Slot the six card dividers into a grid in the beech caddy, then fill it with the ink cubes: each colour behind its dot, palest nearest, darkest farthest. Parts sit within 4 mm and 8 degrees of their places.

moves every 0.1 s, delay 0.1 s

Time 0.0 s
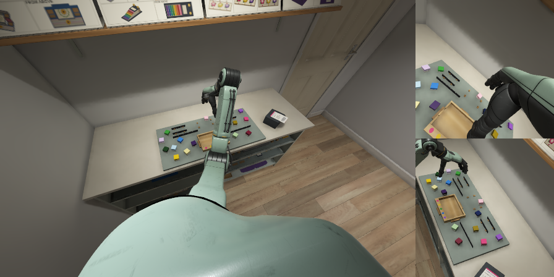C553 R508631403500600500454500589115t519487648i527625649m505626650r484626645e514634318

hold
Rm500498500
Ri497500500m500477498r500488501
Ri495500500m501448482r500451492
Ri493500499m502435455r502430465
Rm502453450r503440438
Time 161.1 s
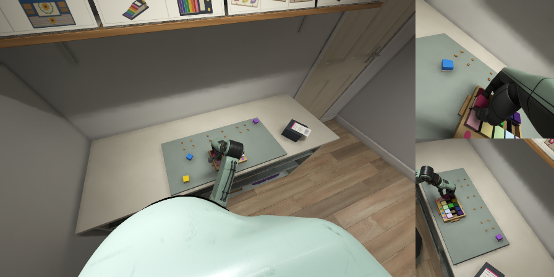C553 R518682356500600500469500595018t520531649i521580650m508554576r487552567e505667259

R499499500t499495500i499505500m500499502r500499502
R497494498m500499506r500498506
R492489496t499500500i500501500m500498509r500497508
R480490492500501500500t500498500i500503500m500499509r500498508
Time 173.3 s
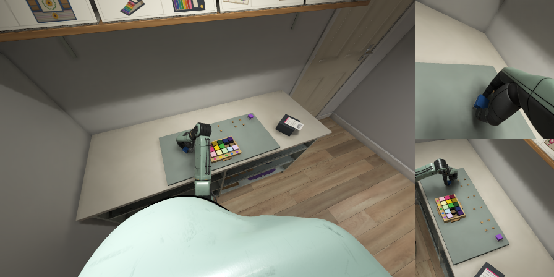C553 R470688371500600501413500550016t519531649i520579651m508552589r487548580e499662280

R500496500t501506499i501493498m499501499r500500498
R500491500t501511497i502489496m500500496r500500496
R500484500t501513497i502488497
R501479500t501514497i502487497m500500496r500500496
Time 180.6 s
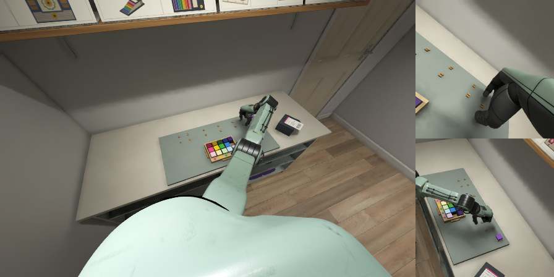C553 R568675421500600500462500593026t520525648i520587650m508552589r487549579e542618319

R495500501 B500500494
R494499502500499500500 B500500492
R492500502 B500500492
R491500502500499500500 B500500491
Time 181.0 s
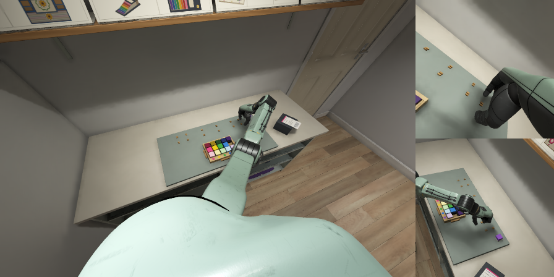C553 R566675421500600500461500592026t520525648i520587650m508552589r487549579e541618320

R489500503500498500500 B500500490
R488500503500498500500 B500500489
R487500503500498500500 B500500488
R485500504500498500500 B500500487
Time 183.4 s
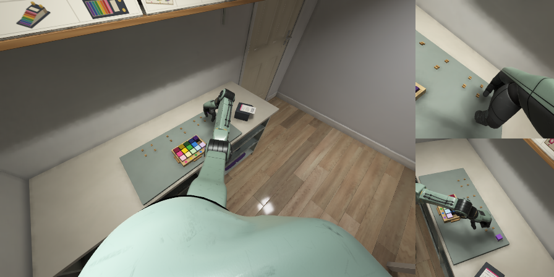C553 R506675429501600500436501577026t520525648i520587650m508552589r487549579e514624325

R467500498500495500500 B500500475
R467500497500496501500 B500500475
R467500497500496501500 B500500476
R466500496500495500500 B500500476
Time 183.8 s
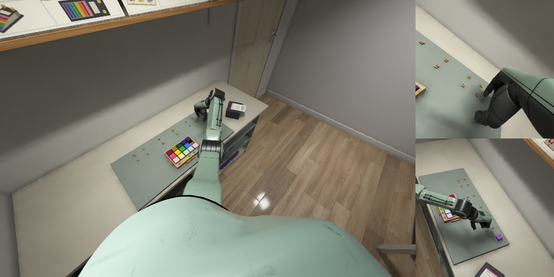C553 R491675429500600500431500572026t520525648i520587650m508552589r487549579e507625325

R465499496500495500500 B500500475
R466500496500495500500 B500500475
R467500495500495500500 B500500476
R467500494500495501500 B500500477
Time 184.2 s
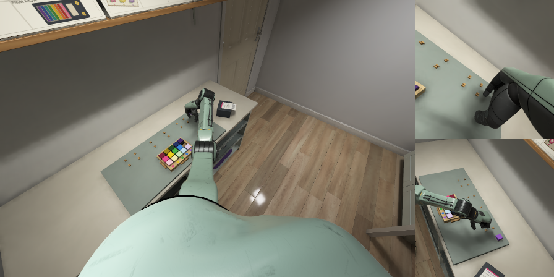C553 R476675427501600500425501567026t520525648i520587650m508552589r487549579e500626325

R467500493500496501500 B500500477
R467500493500496500500 B500500477
R468500492500495500500 B500500477
R470500492500495500500 B500500477
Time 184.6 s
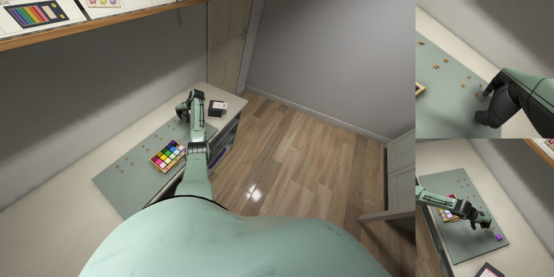C553 R461675424500600500421500561026t520525648i520587650m508552589r487549579e494627324

R470500491500496500500 B500500477
R470499491500496501500 B500500478
R470500491500495501500 B500500479
R470500490500495500500 B500500480
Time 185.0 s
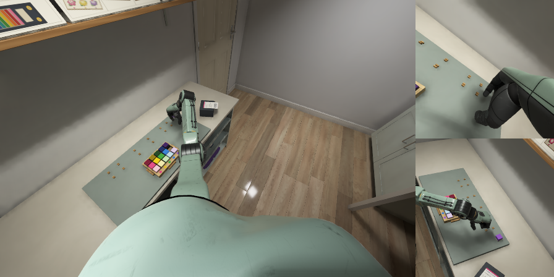C553 R448675420500600500417500556026t520525648i520587650m508552589r487549579e488628323

R472500490500496500500 B500500480
R473500490500496500500 B500500481
R474500490500496500500 B500500482
R475499490500496500500 B500500482
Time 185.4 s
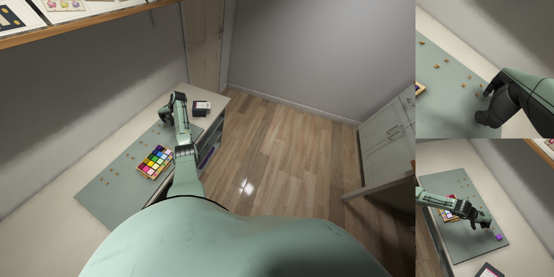C553 R435675416501600500413500550026t520525648i520587650m508552589r487549579e482628322

R477499490500497500500 B500500483
R478500491500497501500 B500500484
R478500490500497501500 B500500485
R480500491500497500500 B500500485
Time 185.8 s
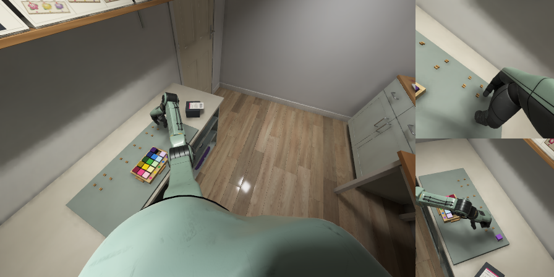C553 R424675412500600500411500545026t520525648i520587650m508552589r487549579e477628320

R481500491500497500500 B500500486
R482500491500497500500 B500500488
R482500491500497500500 B500500489
R484500491500497500500 B500500489
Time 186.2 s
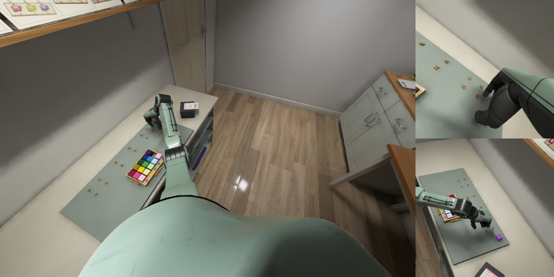C553 R416675408500600500409500541026t520525648i520587650m508552589r487549579e473629319

R486500493500498500500 B500500490
R487500493500498500500 B500500491
R488499493500498500500 B500500492
R490500494500498500500 B500500493
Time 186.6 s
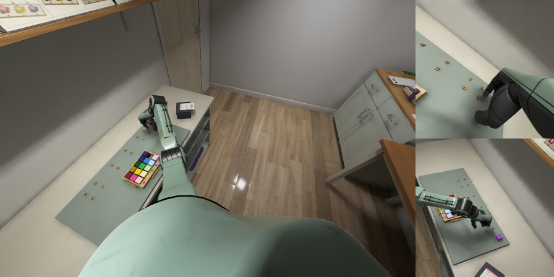C553 R409675404501600500407500537026t520525648i520587650m508552589r487549579e470629318

R491500494 B500500495
R491500495500499500500 B500500496
R492500496500499500500 B500500497
R495500497500499500500 B500500498
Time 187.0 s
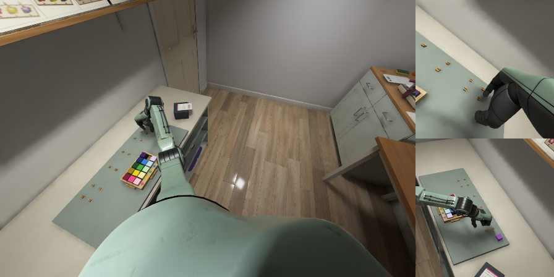C553 R405675402501600500406500535026t520525648i520587650m508552589r487549579e468629317

R496500498
R486500490500497501500
R485500488 B502500500
R493500490 B504500500
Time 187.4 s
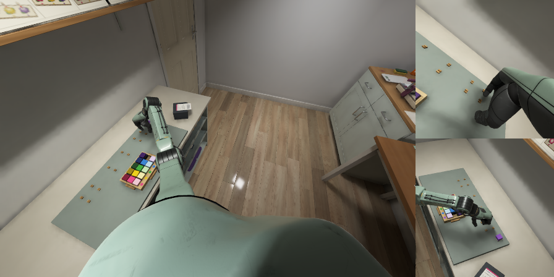C553 R401675399500600500406500533026t520525648i520587650m508552589r487548579e466629316

R501500494 B506500500
R504501494 B508500500
R505500493 B509500500
R505500490 B511500500
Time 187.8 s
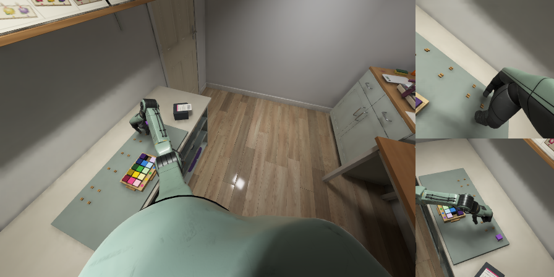C553 R400675396500600501405500532026t520525648i520587650m508552589r487548579e466632313

R505500488 B512500500
R506500488 B513500500
R507501488 B514500500
R508500487 B515500500
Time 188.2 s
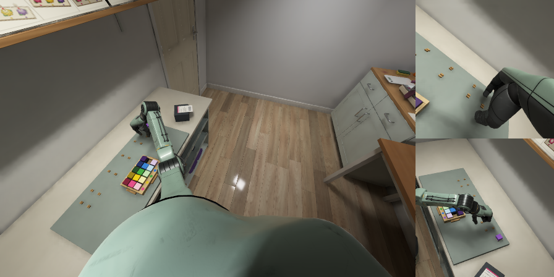C553 R402675391500600501405499532026t520525648i520587650m508552589r487549579e468637309

R507500487 B516500500
R507501486 B516500500
R507500486 B516500500
R507500486 B515500500
